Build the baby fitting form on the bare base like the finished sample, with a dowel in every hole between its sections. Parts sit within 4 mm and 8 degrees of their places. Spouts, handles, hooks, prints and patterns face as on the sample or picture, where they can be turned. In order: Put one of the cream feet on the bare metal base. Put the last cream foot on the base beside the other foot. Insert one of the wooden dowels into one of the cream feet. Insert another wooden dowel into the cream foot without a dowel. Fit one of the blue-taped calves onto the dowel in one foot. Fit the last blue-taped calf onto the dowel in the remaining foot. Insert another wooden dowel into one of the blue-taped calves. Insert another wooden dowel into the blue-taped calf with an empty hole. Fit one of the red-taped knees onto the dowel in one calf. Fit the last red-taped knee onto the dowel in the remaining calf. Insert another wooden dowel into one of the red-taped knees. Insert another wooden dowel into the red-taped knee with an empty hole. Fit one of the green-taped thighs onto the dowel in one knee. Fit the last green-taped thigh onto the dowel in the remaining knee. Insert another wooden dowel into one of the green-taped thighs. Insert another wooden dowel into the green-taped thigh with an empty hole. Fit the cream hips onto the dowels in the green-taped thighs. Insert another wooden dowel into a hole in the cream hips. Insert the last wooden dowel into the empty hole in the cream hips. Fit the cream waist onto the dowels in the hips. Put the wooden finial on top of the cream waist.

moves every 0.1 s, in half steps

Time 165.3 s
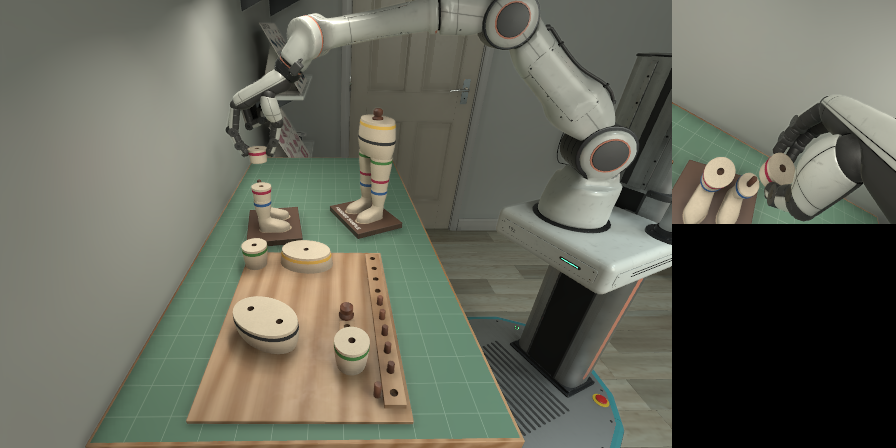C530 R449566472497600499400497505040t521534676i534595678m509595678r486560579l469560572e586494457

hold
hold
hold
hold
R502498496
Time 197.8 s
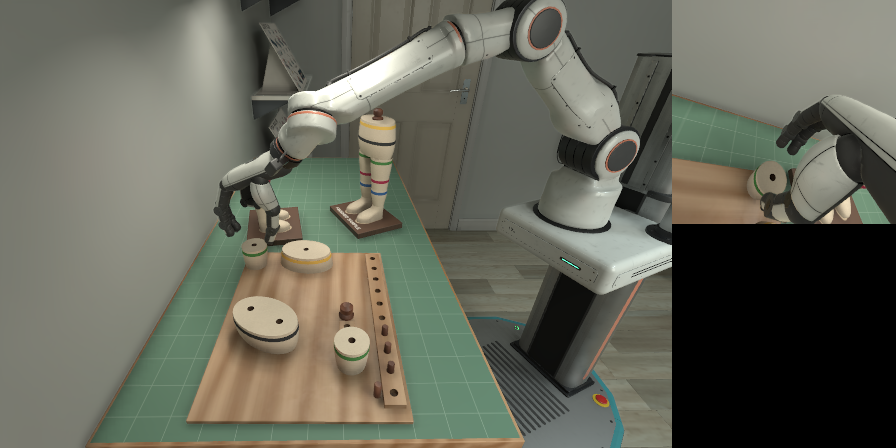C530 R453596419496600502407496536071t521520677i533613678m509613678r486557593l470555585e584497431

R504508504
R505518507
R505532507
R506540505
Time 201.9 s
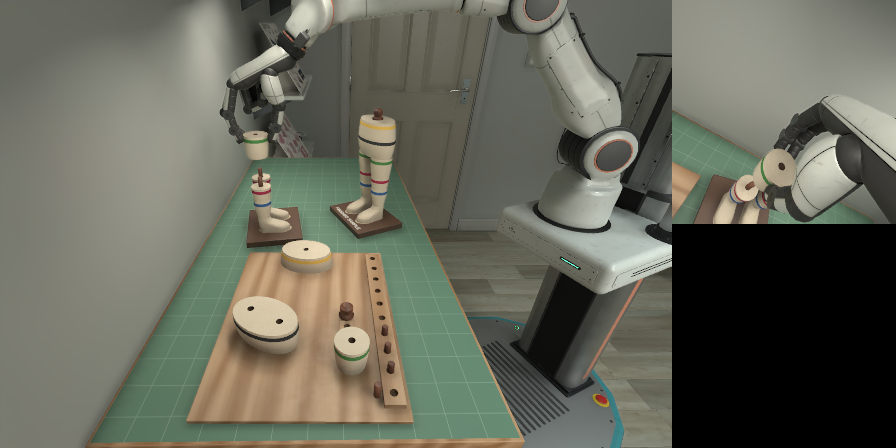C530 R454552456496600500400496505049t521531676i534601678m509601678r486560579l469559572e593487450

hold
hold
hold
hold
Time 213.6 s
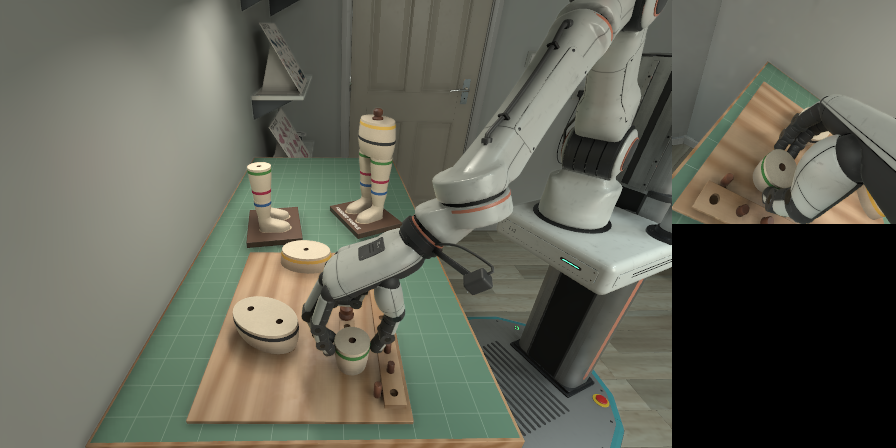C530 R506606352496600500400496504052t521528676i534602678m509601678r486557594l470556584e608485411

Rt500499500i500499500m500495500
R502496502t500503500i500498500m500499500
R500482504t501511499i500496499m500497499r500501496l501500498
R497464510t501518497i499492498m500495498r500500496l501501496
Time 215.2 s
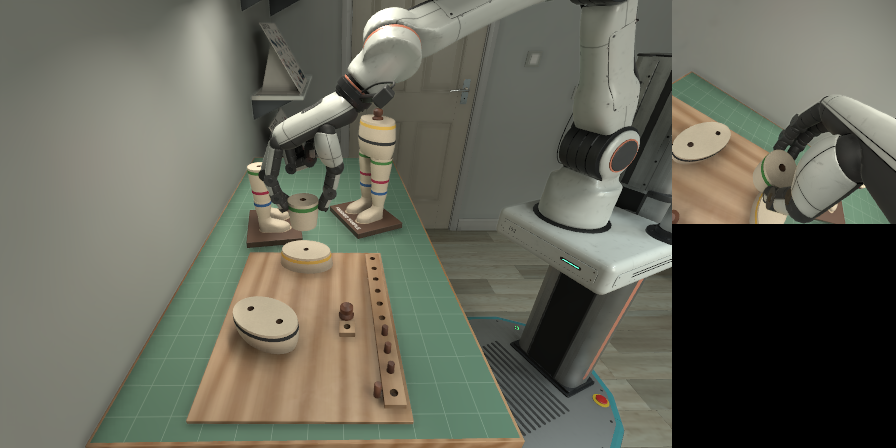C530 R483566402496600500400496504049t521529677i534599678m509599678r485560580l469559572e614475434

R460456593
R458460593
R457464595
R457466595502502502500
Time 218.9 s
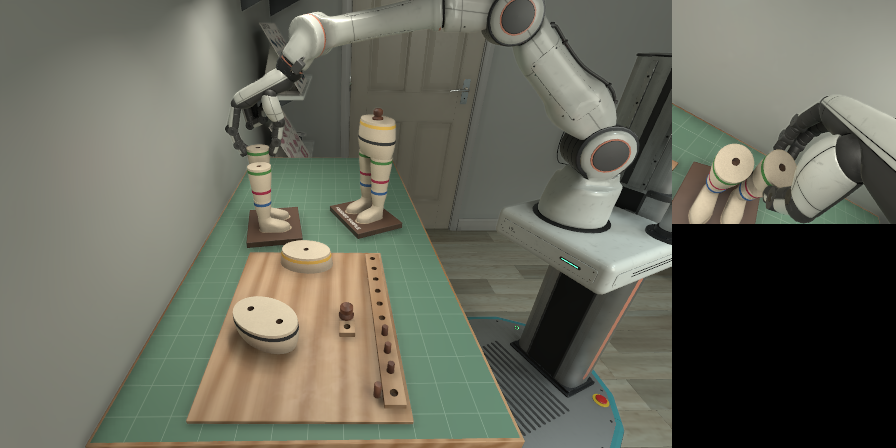C530 R450565470497600499400497505049t521530677i534600678m509599678r485560580l469559572e588492456

R502504498
R502506500
R502508500
R502506500
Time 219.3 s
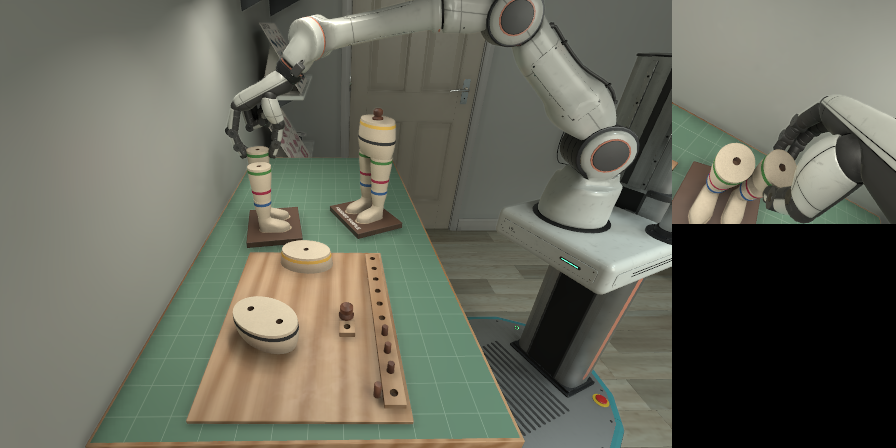C530 R450566470496600499400496505048t521530676i534600678m509599678r485560580l469559572e587492456

R504508498
hold
R502498500500500500500
hold
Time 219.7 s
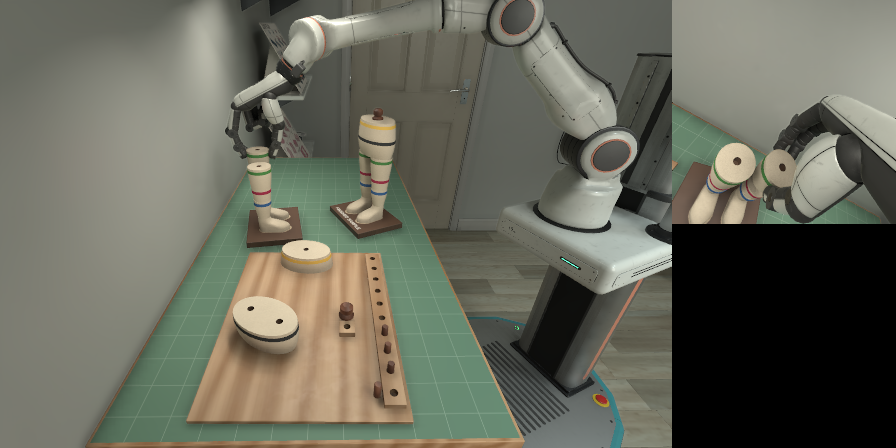C530 R450566470496600499400496505049t522530676i534600678m509599678r485560580l469559572e587492456

hold
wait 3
R504498498
R504502498
R504508500
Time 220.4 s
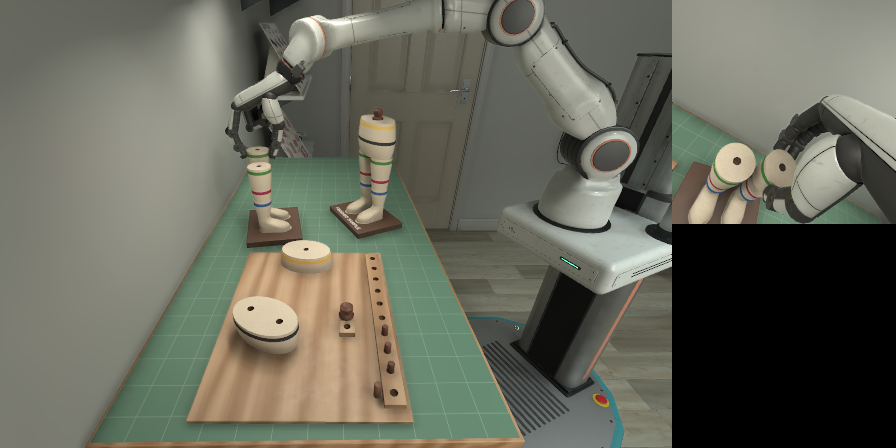C530 R450567470496600499400496505048t522530676i534600678m509599678r485560580l469559572e587492456

R504512500
R504516500
R504518500
R504520500
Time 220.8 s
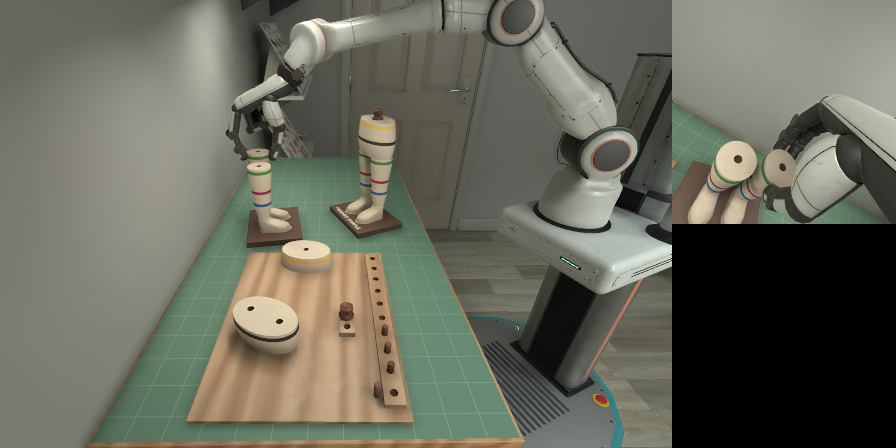C530 R450568470496600499400496505048t522530676i534600678m509599678r485560580l469559572e587492456

R504520500
R504522500
R506522503
R506524503
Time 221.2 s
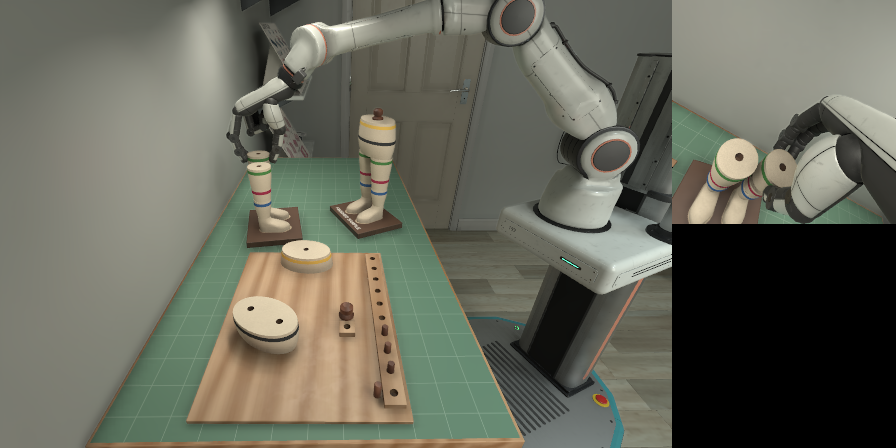C530 R450570471495600499400495505048t522530676i534600678m509599678r485560580l469559572e587492456

R506528501
R506532499
R506534499
R506536499
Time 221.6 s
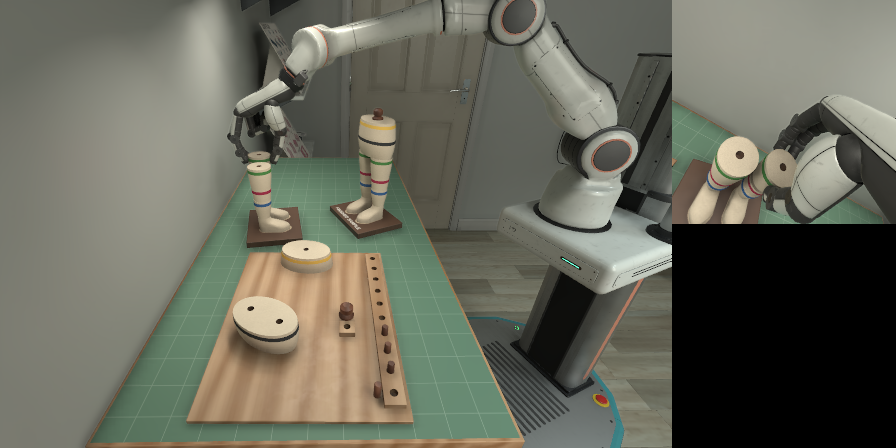C530 R451571471495600499400495505048t522530676i534600678m509599678r485560580l469559572e588492457

R506540499
R506542499
R508542499
R508542497
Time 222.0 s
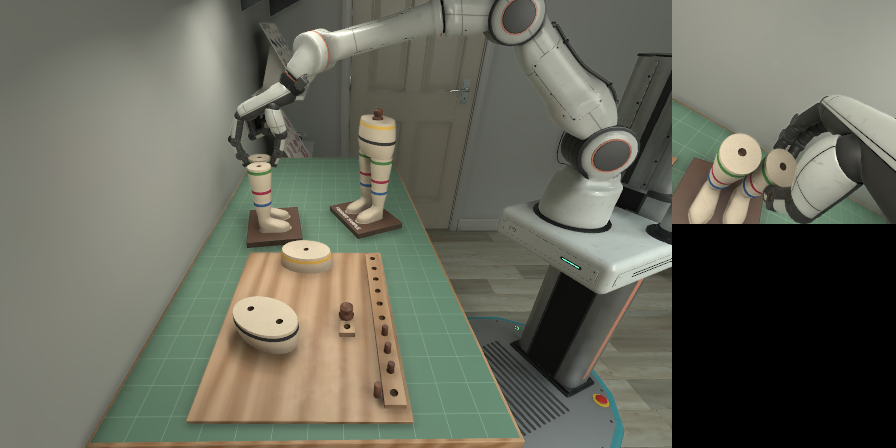C530 R451572471494600499400494505048t522530676i534600678m509600678r485560580l469559572e588492457

R500498500500500498500
hold
hold
hold
hold
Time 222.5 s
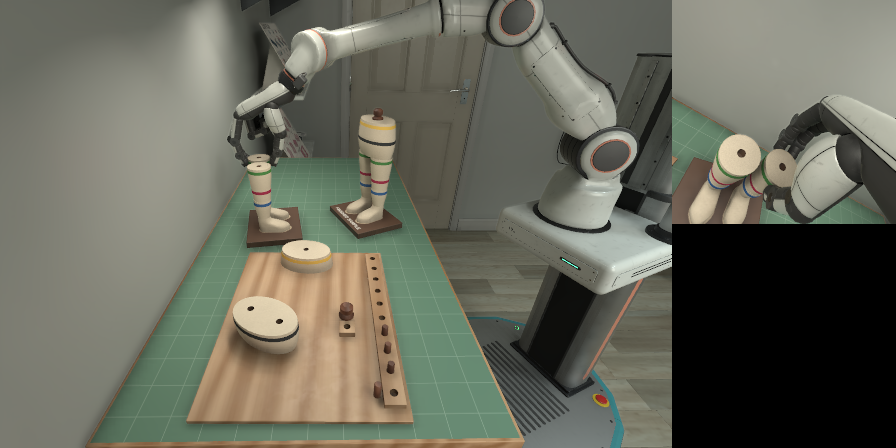C530 R450572471495600499400495505049t522530676i534600678m509600678r485560580l469559572e587492457

hold
R502498500
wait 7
Rt501515498i499492499m500492498
R504500498498500498500t500506499i499496499m500497499r501500500l499500500
Rt500499500i500501500m500501500
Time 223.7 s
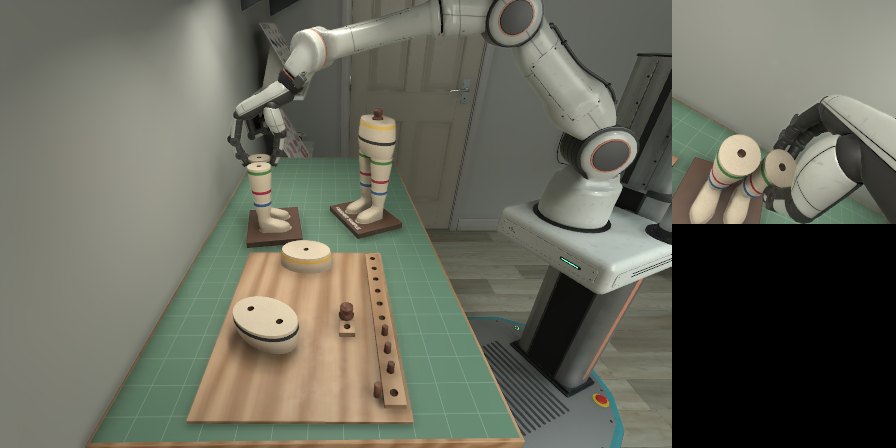C530 R451572471496600498400496505050t522529676i534600678m509600678r486560580l468559572e587492457

R502498498
R502496498t500499500i500502500m500502500
R502494498t500498500i500502500m500502500
R504490500t500496500i500505500m500505500r499500501l501500501
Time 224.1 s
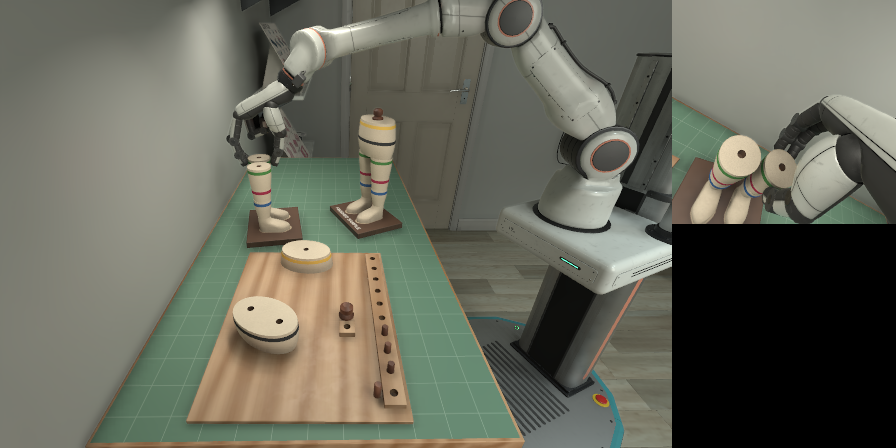C530 R451571471497600498400497505055t521527676i534603678m509602678r486560580l468559572e587493457

R504482500t500491500i500510500m500511500r499497504l502498505
R502470500t500493500r499497509l502497507
R502462500t500496500r500499506l501499504
R502464498r500500503l501497505
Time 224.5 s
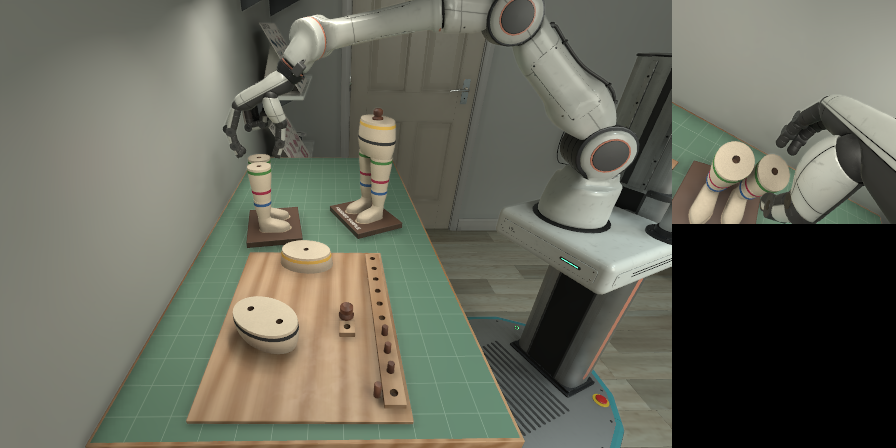C530 R451565471496600498400496505072t521520676i534612678m509613678r486558587l469557578e588492457

R502472498r500500503l501498504
R502486498l501498504
R504494500r500500503
R504498500r500500503l500501502
Rr500500503
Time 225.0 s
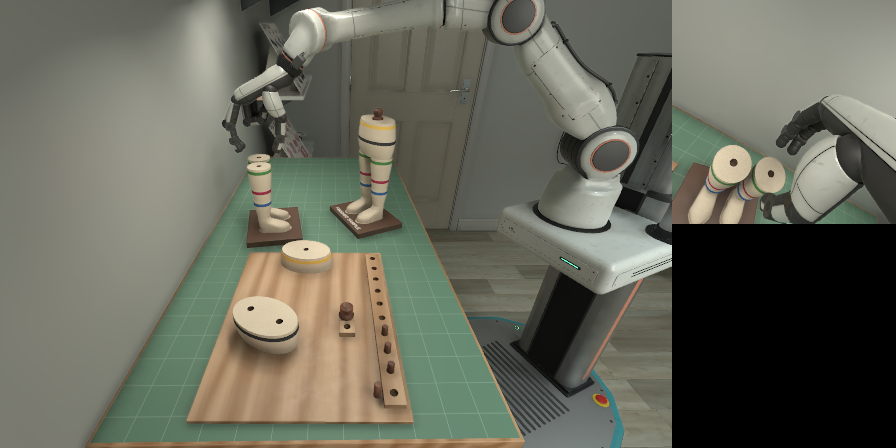C530 R451563471497600498400497505072t521520676i534613678m509613678r486557592l470555583e588492457

R504496496t500503500i499497500m500497500r500500503l500501502
R511494487t500509500i499491500m500491500
R521490472t500512500i500488500m500488500
R537486449t500511500i500488500m500488500
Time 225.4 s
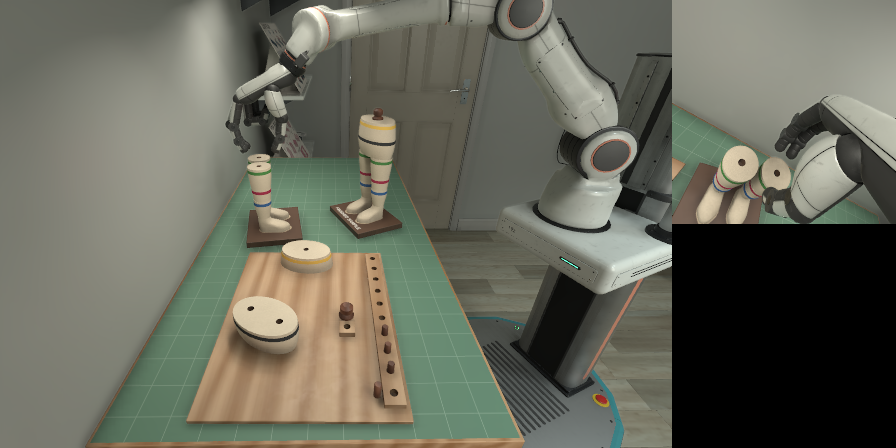C530 R453562466496600498400497505052t521529676i534602678m509603678r486557594l469556585e590490455

R550484432t500510500i500488500m500488500
R559488421t500509500i500488500m500488500
R564496415502500500500t500509500i500495500m500495500
R564506411t500509500i500495500m500495500
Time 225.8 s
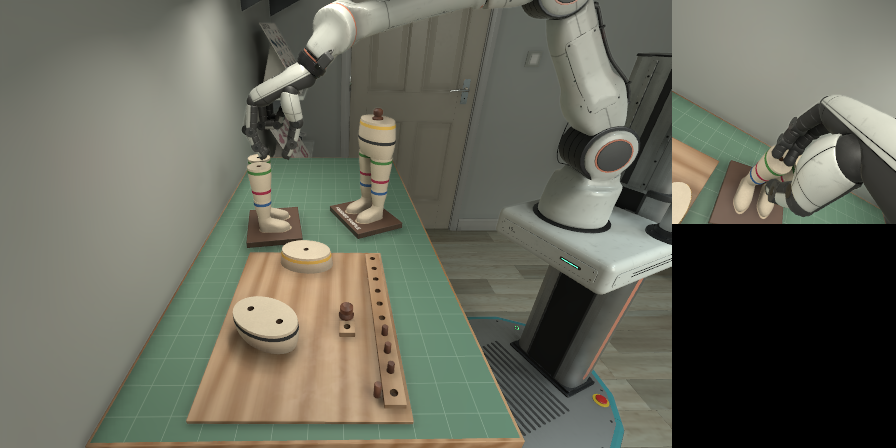C530 R466560449495600499400495505030t522540677i534591678m509591678r486557594l469556585e602480449

R562512413t500502499i500497499m500497499r500500499l501500499
R562520415t500499500i500498500m500497500r500499500l501500500
R562526415498498500500t500499500m500499500
R562534417t500507499i500497499m500497499r500500498l500500499
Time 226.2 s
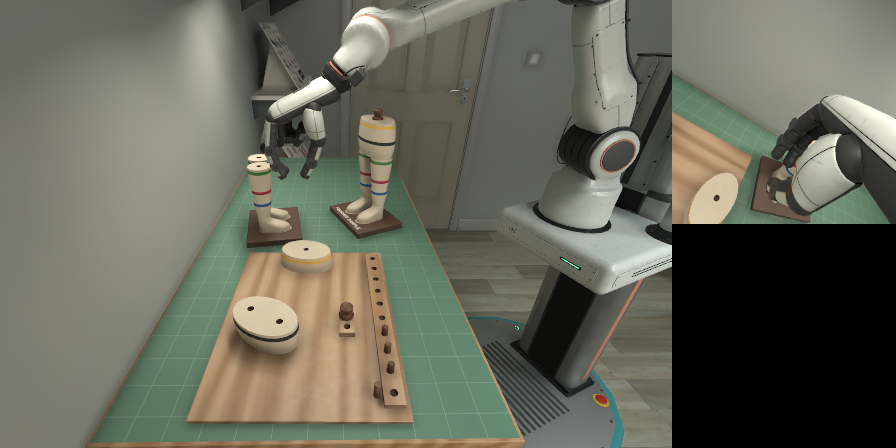C530 R479566430495600499400495505026t521542676i534589678m509588678r486557594l470556585e613474443

R560540419t500501500i500499500m500499500r500501500l500499500
R557542423t500501500i500499500m500499500l501500500
R557546423500500500500t500505499i499497500m500497499r500500498l500500498
R557546423t500499500i499500500m501500500r500499500l500501500
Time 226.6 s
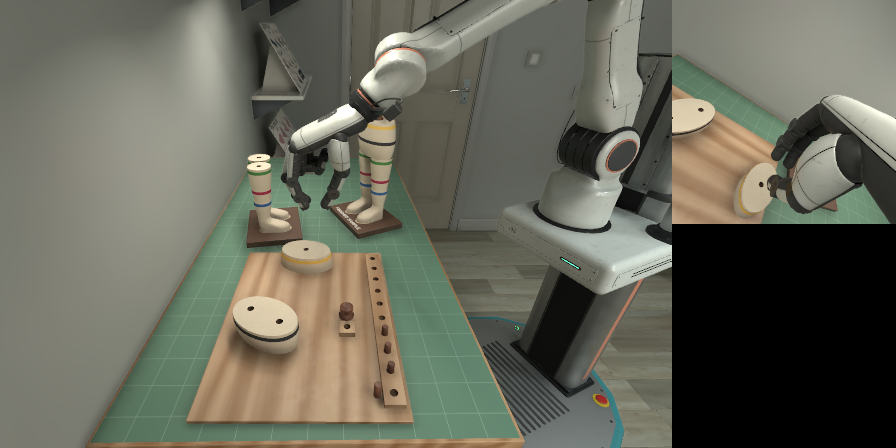C530 R491576412494600500400494505017t522547675i533586678m509585677r486557592l470555583e620472439

R557548423500498500500t500505499i500498499m500498499r500500498l500500499
R555548425t500498501i501503500m500503501r500500502l500500501
R557548423
R557544423i500502501
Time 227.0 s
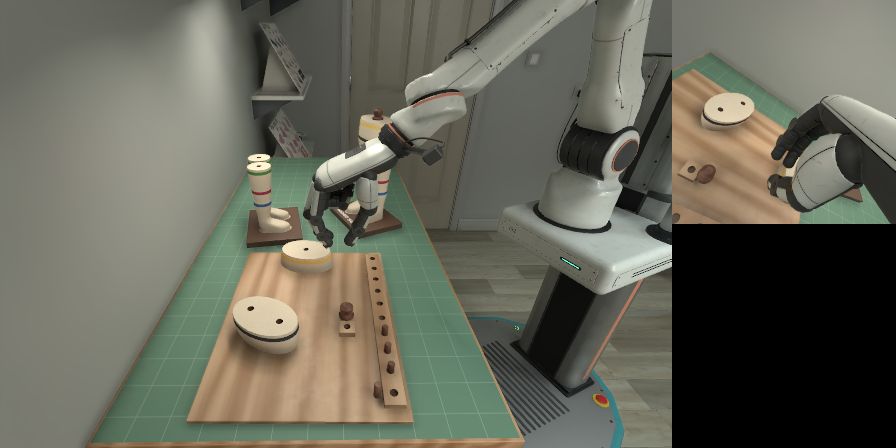C530 R503586395493600500400493504021t521546676i534588677m509588678r486557594l469556584e622472435

R557542423
R559540421
R559538421
R557532425
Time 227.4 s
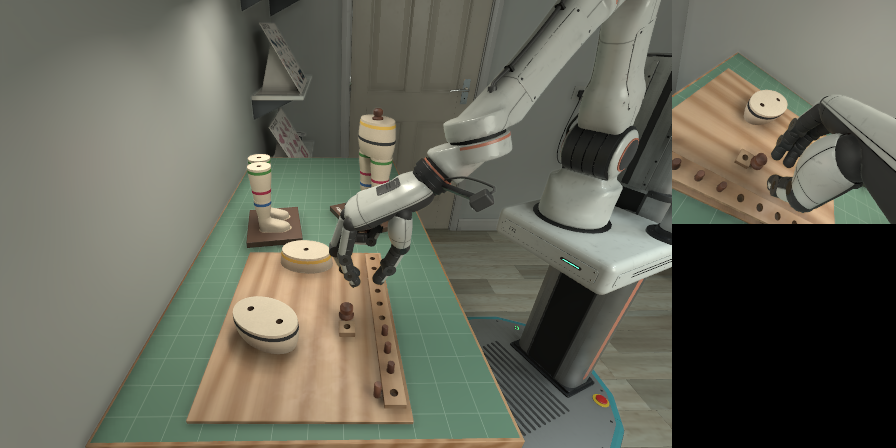C530 R515595377493600501400493504021t521545676i533588678m509588678r486557594l469556584e623473429

R552524430
R539514447
R525508468
R511504485
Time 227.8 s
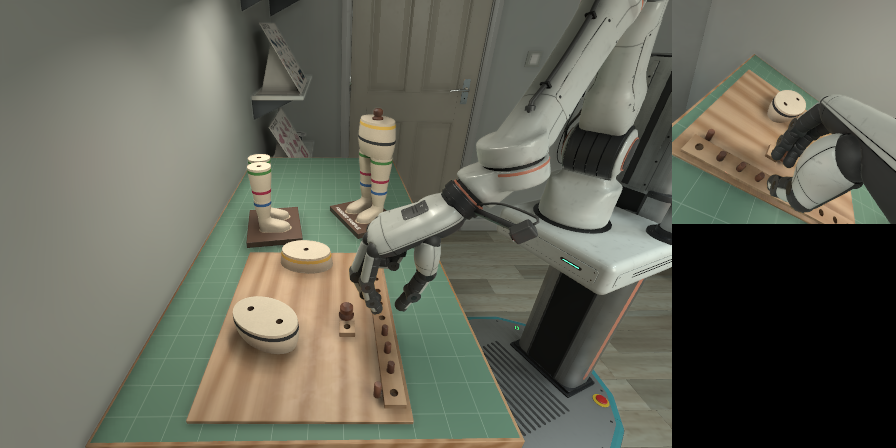C530 R523598367493600501400493504021t522545676i533588678m509588678r486557594l469556584e623474424

R504500496
hold
hold
hold
hold
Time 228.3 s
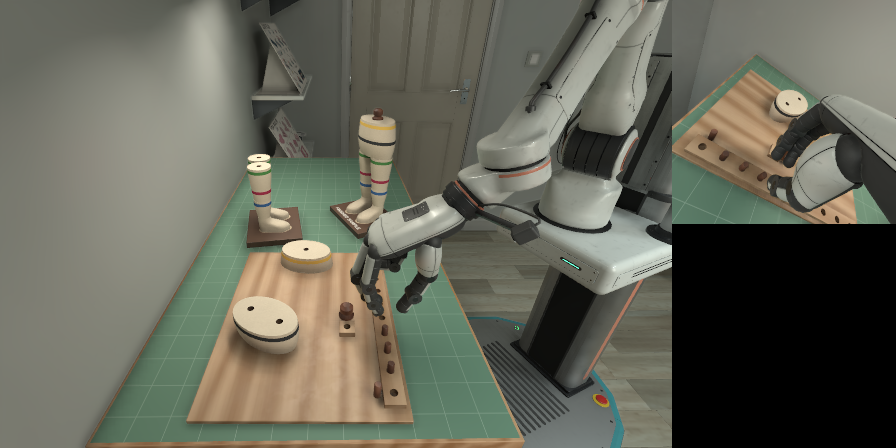C530 R523598367494600500400494504021t522545676i533588678m509588678r486557594l469556584e623474424

R500498504
R499498506
R499498506
hold
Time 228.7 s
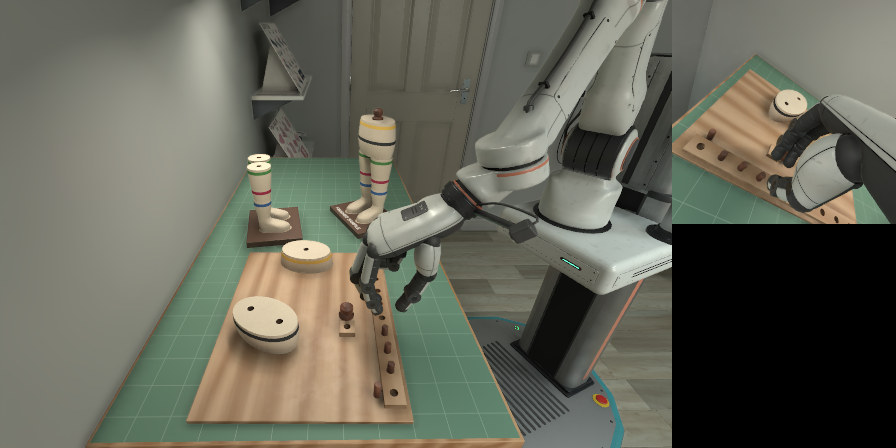C530 R522598367494600500400494504021t522545676i533588678m509588678r486557594l469556584e623474424

hold
R500508498t500502500i500498500m500498500
R500522496t500503499m500498499r500500499
R501540494t500501500m500498500r499500500
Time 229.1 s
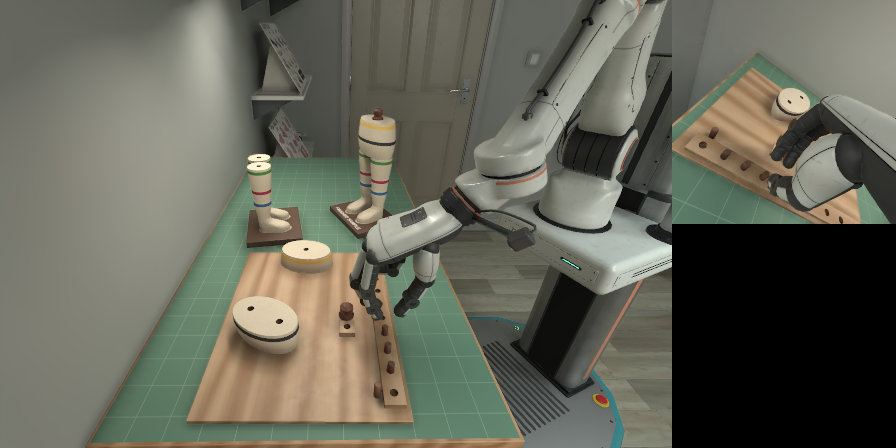C530 R522602366494600500400494504017t522548676i533586678m509586677r486557594l469556584e622474423

R500548496t500504499i500498499m500498499r500500499
R502544498t501509498i499495499m500496499r500500496l501501497
R502530500t500499500i500499500m500499500r501500500l501500500
R502514502t500502500i500498500m500498500r500500499l501500499
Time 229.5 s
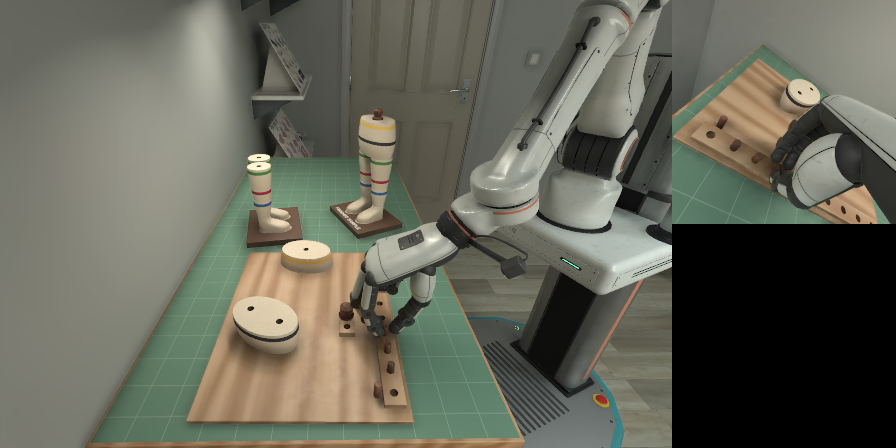C530 R522611366494600500400494504011t522551675i533583678m509584677r486557592l470556583e617478418

Rt499494502i501503501m500503501r500500503l500500502
hold
Rm500502501l500500502
Rt500502500i500497500m500497500
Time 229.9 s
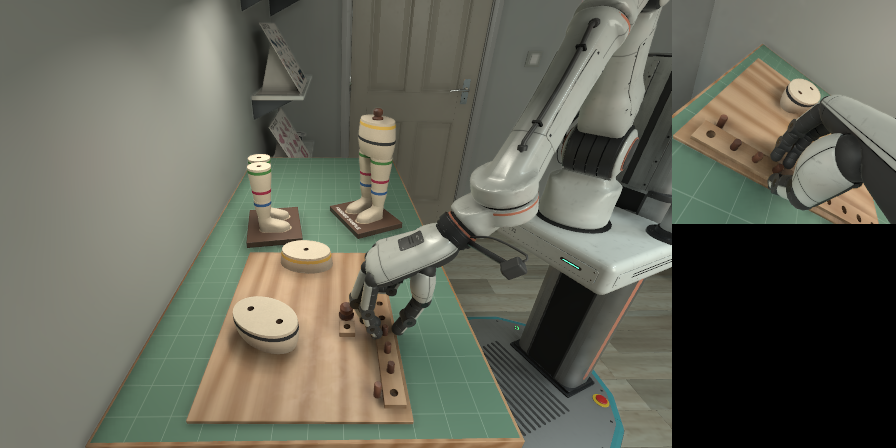C530 R522611366494600500400494504017t521547677i534585678m509586678r486557594l470556585e617478418

Rt500506500i500494500m500495500
Rm500495500
Rt500505500i500494500m500495500
Rt500504500i500494500m500495500
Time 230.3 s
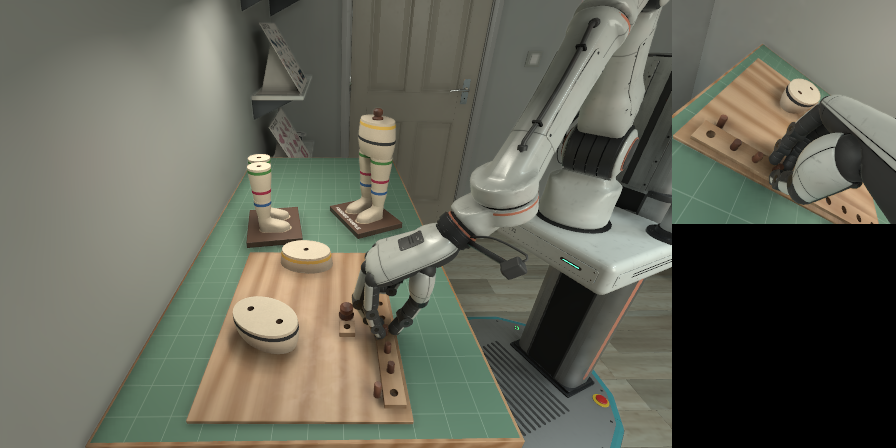C530 R522611366494600500400494504004t522554677i534578679m509580678r486557594l470556585e617478418

Rt500504500i500494500m500495500
Rt500501500i500498500m500499500
Rt500504498i499498498m500499498r500500498l500500499
Rt501508497i499497498m500497498r500500496l501500496
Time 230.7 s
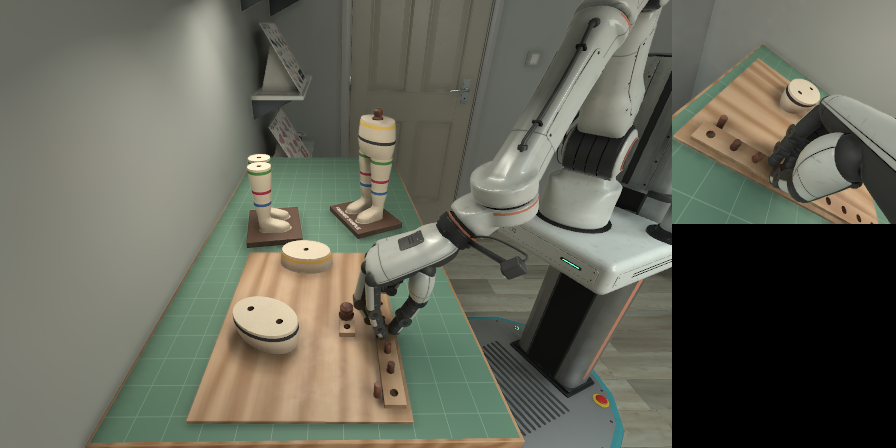C530 R522611366494600500400494504001t521555677i534575678m509578678r486557593l470556584e617478418

Rt501510497i499496498m500496498r500500496
Rt501507498i499497499r500500496l501501496
Rt500505498r500500496l501501496
R500494502r500500496
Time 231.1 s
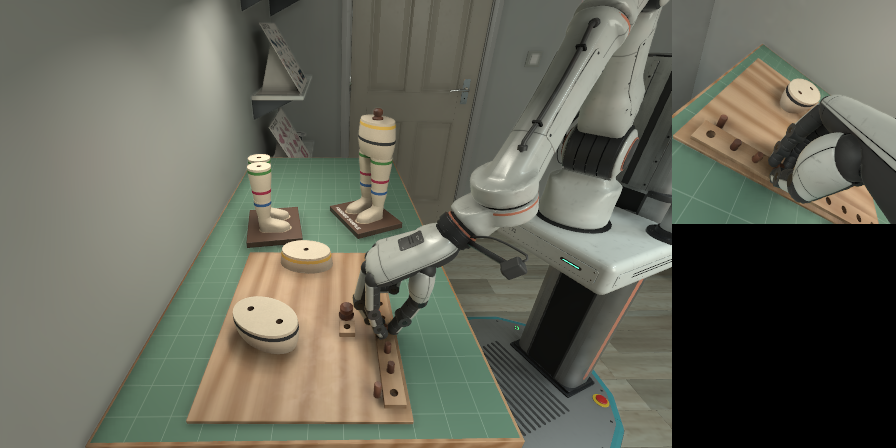C530 R522611366494600500400494504000t522556676i534575678m509578678r486557588l470557579e617478418

R500482502r500501496l500501497
R499466506r500501496l500501497
R488450519
R475442536m500497499r499501497l500501497
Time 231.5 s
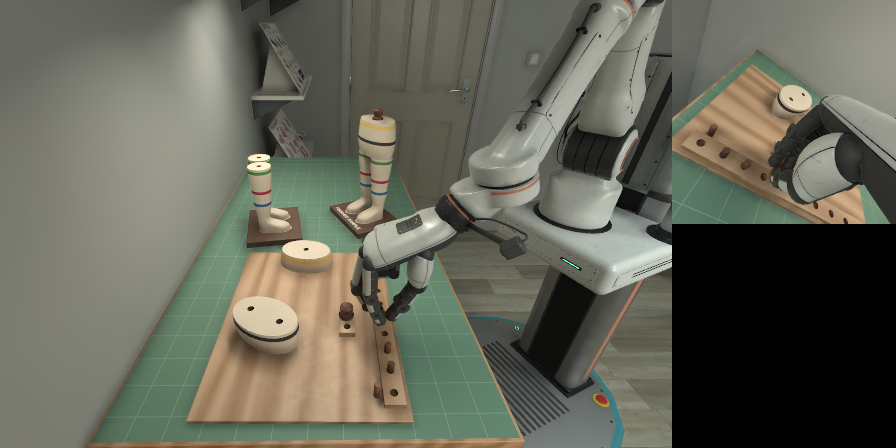C530 R520603368494600500400494504000t522555676i534575678m509578678r487557584l470558576e620476421

R461438553t501506498r499501497l500501497
R454438566t501507498r499501497
R449442572m499496498r500502498l500501498
R445444573502500502500t500508498i499497499
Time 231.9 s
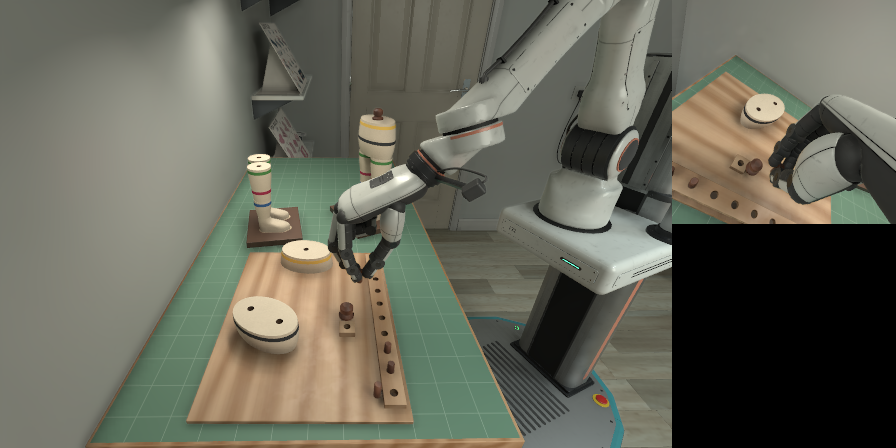C530 R510590382494600500400494504000t522556676i534575678m509578678r486559580l469559573e622473430

R445448575i499496499m499495498r500502499
R445450575r499502499
R445450577
R445452577t501509497i499495498
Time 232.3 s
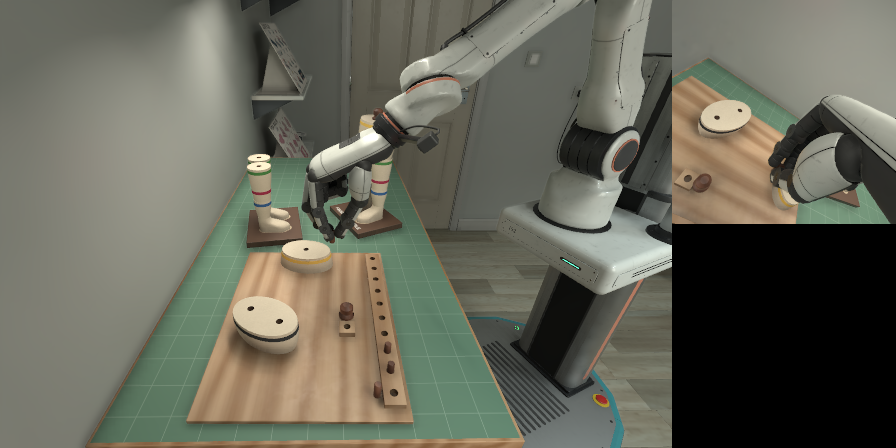C530 R497579399494600500400494504000t521556676i534575678m508577678r485561579l469560572e622472435

R443454577
R443456577
R445458579
R442460581502502502500
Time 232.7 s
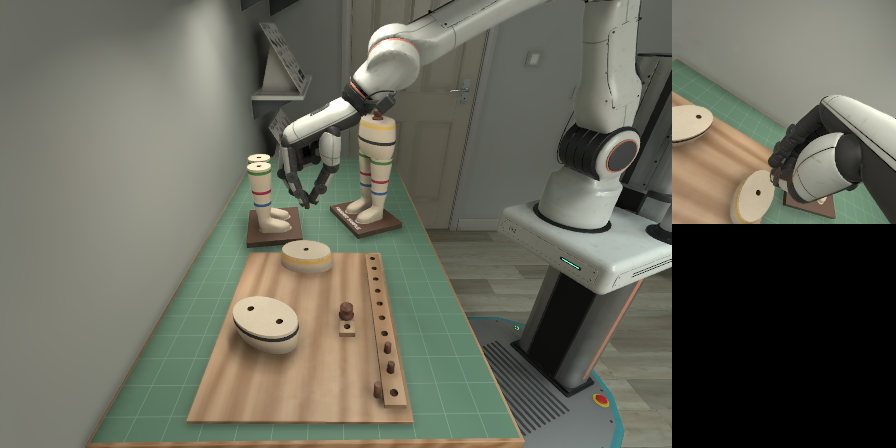C530 R484570416494600500400494504000t522557676i534574678m508577678r485561579l469560572e618473439

R443462577
R443464577
R445464579
R442466581
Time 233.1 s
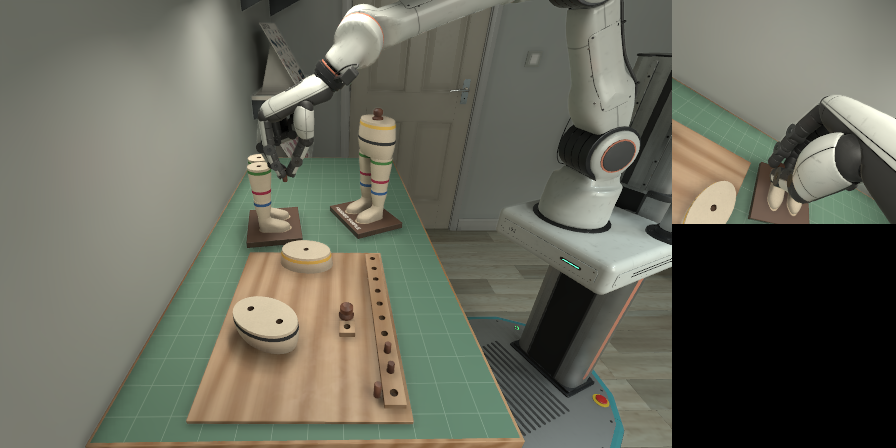C530 R471563433494600500400494504000t522557676i534574678m508577678r485561579l469560572e611476443

R440468583
R443474579
R445482577
R450490570
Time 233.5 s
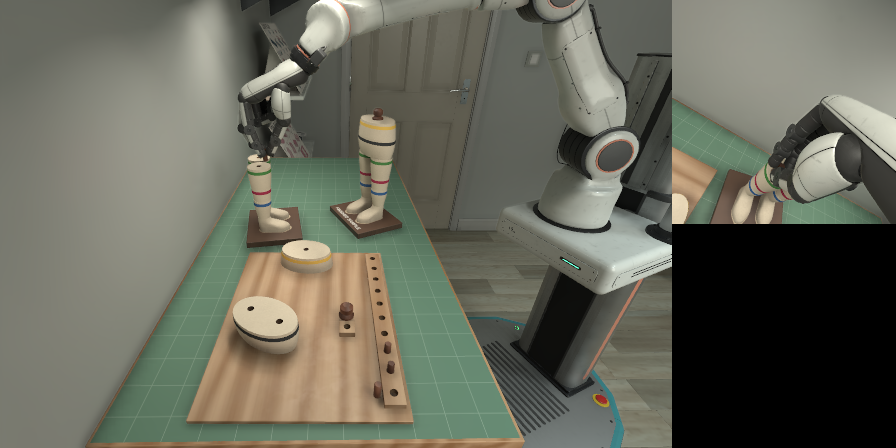C530 R459558450494600500400494504000t522557676i534574678m508577678r485561579l469560572e600482448

R463500551
R479506532
R491504513502502502500
hold
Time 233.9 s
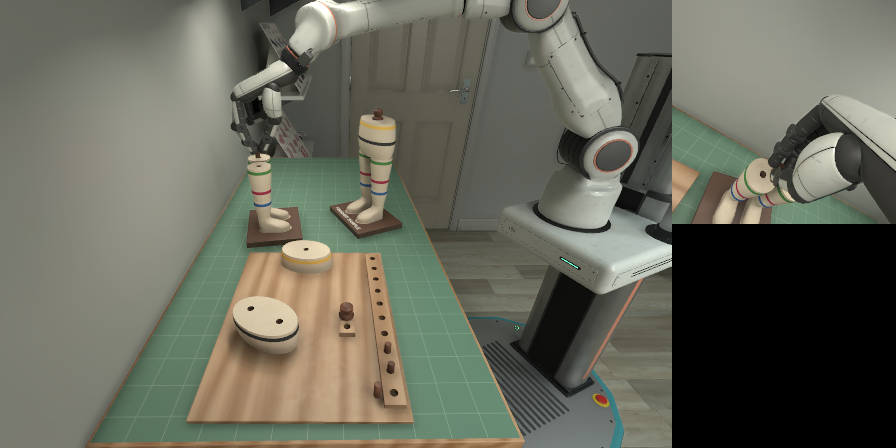C530 R454559457494600500400494505000t522557676i534574678m508577678r485561579l469560572e594486451

hold
hold
hold
hold
R504498498
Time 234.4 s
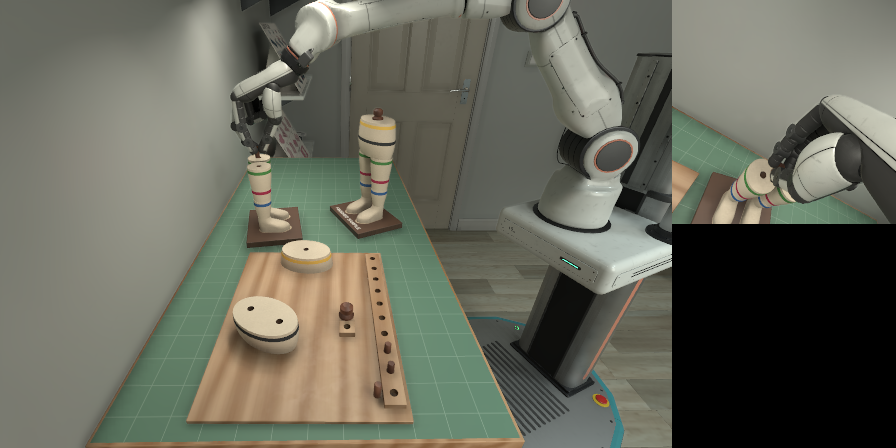C530 R454559457493600501400493505000t522557676i534574678m508577678r485561579l469560572e594486450

hold
R504498498
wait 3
R502500498
R503504494
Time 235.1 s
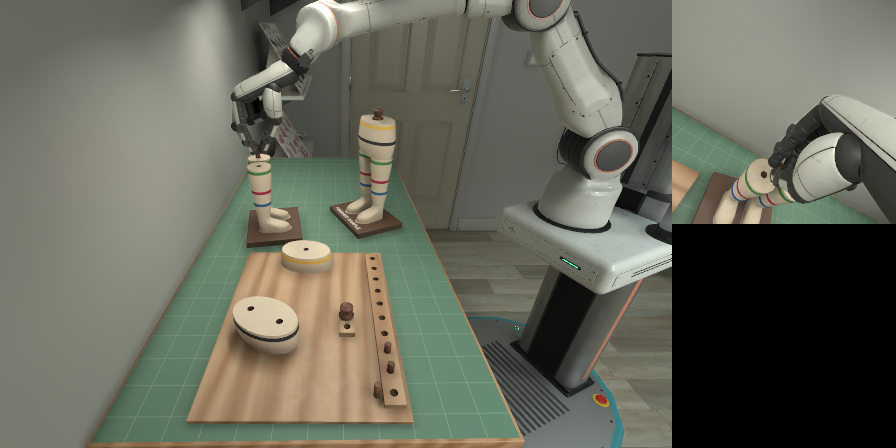C530 R454559456493600501400493505000t522557676i534574678m508577678r485561579l469560572e594485450

R503508492
R505508494
R505508494
R503506494
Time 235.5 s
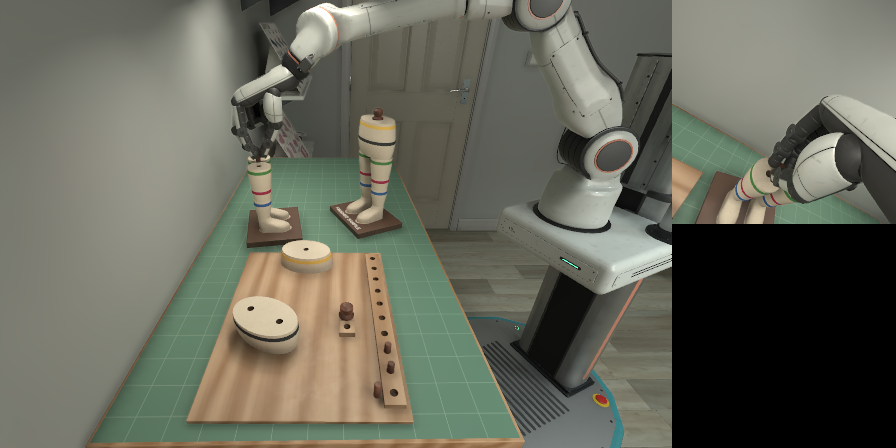C530 R454561455493600501400493505000t522557676i534574678m508577678r485561579l469560572e594485450

R502508496
R502508500
R502508500
R504508500
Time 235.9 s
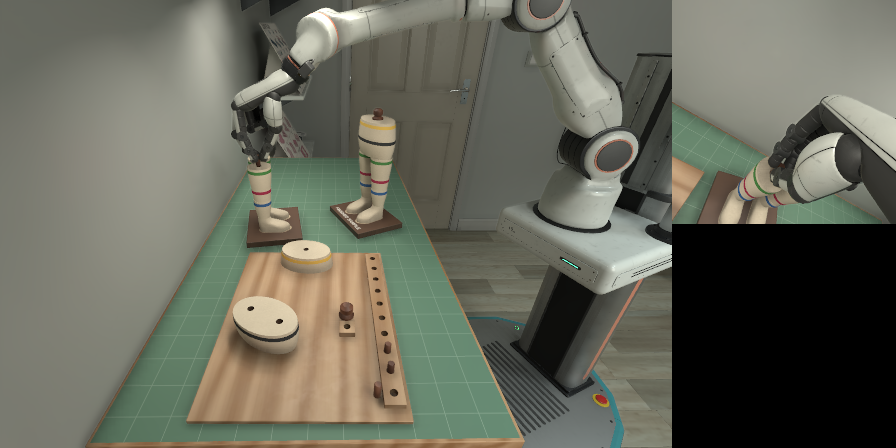C530 R454564454493600501400493505000t522557676i534574678m508577678r485561579l469560572e594486450

R504510500
R504508500
hold
hold
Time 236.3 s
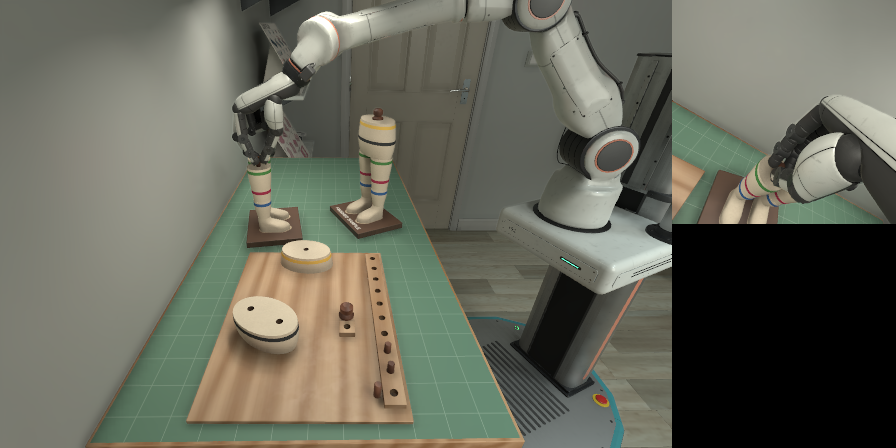C530 R454565454493600501400493505000t522557676i534574678m508577678r485561579l469560572e594486450

hold
hold
R502498500500500500500
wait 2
R504498500
Rt501507498i499497499m500497498
R502502500t500501499i499502500m501501499r500499502l501499502
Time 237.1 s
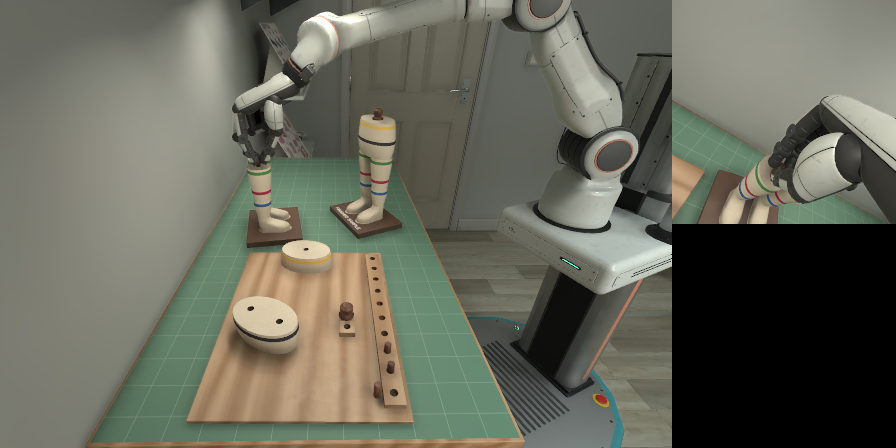C530 R454565454493600501400493505000t522557676i534574678m508577678r485561579l469560572e594486450

Rt500493501i500511501m501507500r500498505l501497507
R502502498t500488501i501514501m501510500r500497512l501496511
Rt500488502i501513501m500510501r500498511
R502496500t500493501i500505500m500505501r500499507
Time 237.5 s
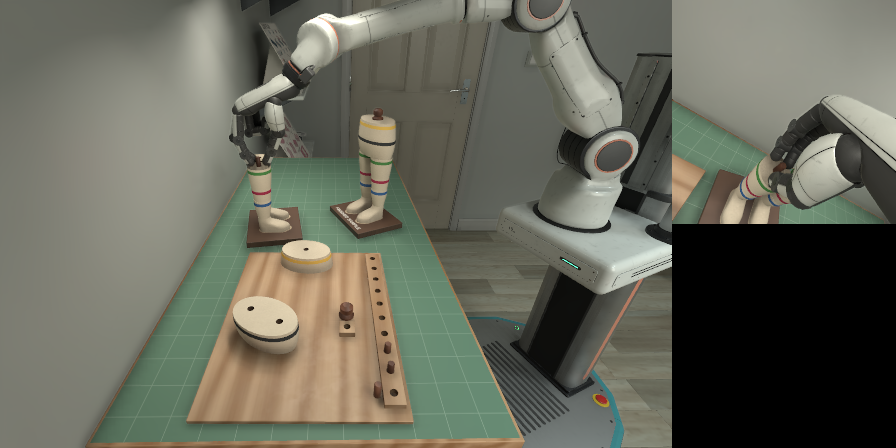C530 R454566454493600501400493505018t522548676i534587679m509587677r486558590l469555582e594486450

R504488500t500496500r500500503l501500502
R504476500
R504466496t499500500
R511466489t500501500
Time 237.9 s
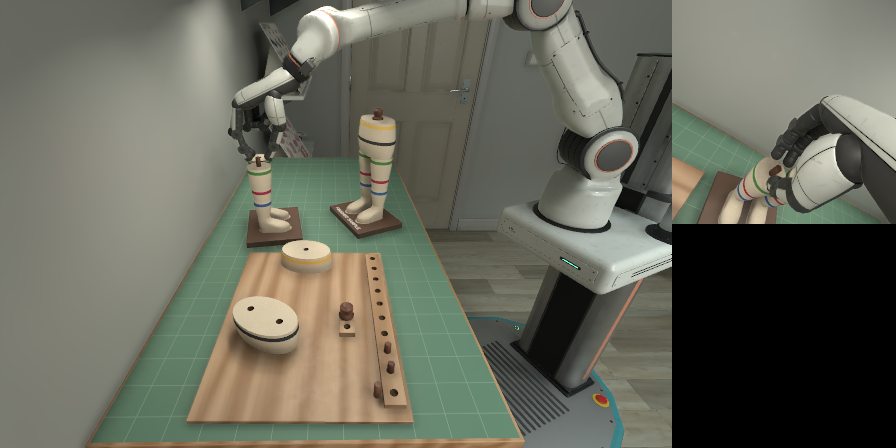C530 R455561454493600501400493505023t521544677i534589678m509589678r486558593l470555584e595485449

R523476472t500501500
R539496449
R551518428
R558532419
